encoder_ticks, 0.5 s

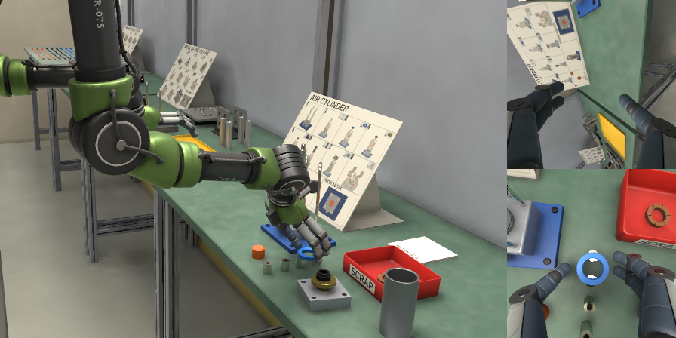R joints -5 -3 83 41 -63 60, 531 -128 41, 50 -3 -86, 15 -98 12, 61, tips 0 -40 146, 12 39 147, -12 39 147. L joints -18 -37 129 -21 -83 13, 365 225 188, 82 14 -56, -57 29 -77, 80, tips 0 49 145, 12 -47 147, -12 -48 147. Torso joints 833. Base. Camera -93 -1100 569, 43 85 -30, 90 -44 4
1994,2016,2992,2517,1335,2727,61,0,-40,146,12,39,147,-12,39,147,1842,1629,3517,1810,1100,2198,80,0,49,145,12,-47,147,-12,-48,147,833,0,0,2048

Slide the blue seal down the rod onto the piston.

1979,1930,2954,2735,1601,2351,62,0,-40,146,12,39,147,-12,39,147,1842,1629,3517,1809,1100,2198,80,0,49,145,12,-47,147,-12,-48,147,833,0,0,2048
